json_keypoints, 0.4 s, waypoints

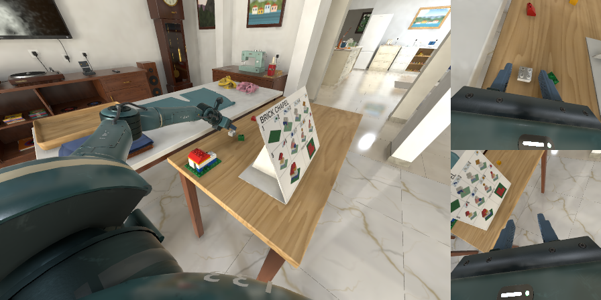R 493 -283 1117, 66 38 -65, 50 -87 -1, 45. L 667 473 819, 78 -5 -63, -6 -100 0, 53. Base. Head 38 37. Camera 97 54 1200, 63 49 -61, 62 -79 0
{"right": {"points": [414.1, -329.0, 1194.9, 476.9, -254.5, 1117.6, 509.5, -311.2, 1117.1]}, "left": {"points": [573.9, 479.0, 894.8, 664.8, 436.7, 819.3, 669.3, 509.9, 819.4]}, "base": [0.0, 0.0, 0.000], "head": [0.667, 0.651]}

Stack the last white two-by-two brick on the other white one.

{"right": {"points": [414.0, -329.3, 1194.8, 476.7, -254.8, 1117.5, 509.4, -311.5, 1117.0]}, "left": {"points": [590.0, 474.4, 860.2, 680.8, 432.1, 784.7, 685.4, 505.3, 784.7]}, "base": [0.0, 0.1, 0.000], "head": [0.666, 0.651]}
